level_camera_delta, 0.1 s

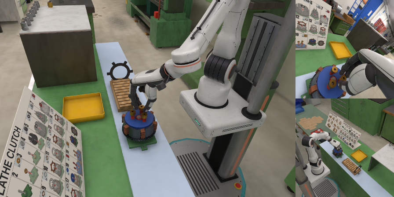R -5 521 665, -6 100 4, -82 -8 57, 18, tips 22 46 177, 34 84 178, 9 87 178, -14 57 94, -30 55 84. Base. Camera 1498, 2 59 81, 100 -4 0

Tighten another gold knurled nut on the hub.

R500501498500537501482t500515495i499495498m500495497r500500496l500500496 B500500500
